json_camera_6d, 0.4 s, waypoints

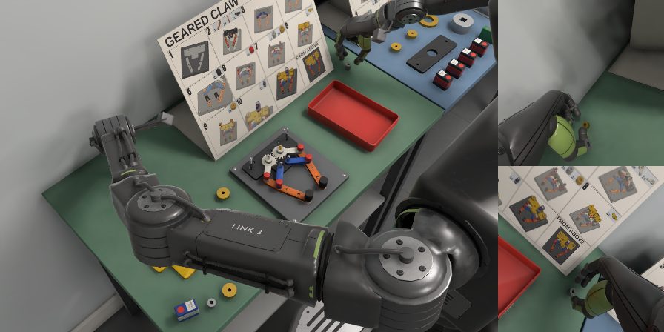R 261 -281 1261, 0 57 82, -81 -48 34, 24, tips 15 27 124, 24 66 126, 6 67 125, -10 40 66, -21 39 59. L -276 -28 1114, 0 58 82, 41 74 -52, 11, tips 17 -28 106, 18 -65 107, 6 -43 75, -10 -40 66, -21 -39 60. Base. Camera 915, 0 -57 -82
{"right": {"position": [0.261, -0.281, 1.261], "rotation": [-0.582, 0.666, -0.467, -0.813, -0.475, 0.335], "gripper": 0.024, "thumb": [0.015, 0.027, 0.124], "index": [0.024, 0.066, 0.126], "middle": [0.006, 0.067, 0.125], "ring": [-0.010, 0.040, 0.066], "little": [-0.021, 0.039, 0.059]}, "left": {"position": [-0.276, -0.028, 1.114], "rotation": [0.910, -0.337, 0.241, 0.415, 0.745, -0.523], "gripper": 0.011, "thumb": [0.017, -0.028, 0.106], "index": [0.018, -0.065, 0.107], "middle": [0.006, -0.043, 0.075], "ring": [-0.010, -0.040, 0.066], "little": [-0.021, -0.039, 0.060]}, "base": [0.000, 0.000, 0.000]}

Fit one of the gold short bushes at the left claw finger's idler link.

{"right": {"position": [0.261, -0.281, 1.262], "rotation": [-0.582, 0.666, -0.467, -0.813, -0.475, 0.336], "gripper": 0.024, "thumb": [0.015, 0.027, 0.124], "index": [0.024, 0.067, 0.125], "middle": [0.006, 0.067, 0.125], "ring": [-0.010, 0.040, 0.066], "little": [-0.021, 0.040, 0.059]}, "left": {"position": [-0.277, -0.014, 1.132], "rotation": [0.910, -0.337, 0.242, 0.415, 0.746, -0.521], "gripper": 0.011, "thumb": [0.018, -0.029, 0.106], "index": [0.018, -0.066, 0.107], "middle": [0.006, -0.043, 0.075], "ring": [-0.010, -0.040, 0.065], "little": [-0.021, -0.039, 0.060]}, "base": [0.000, 0.000, 0.000]}
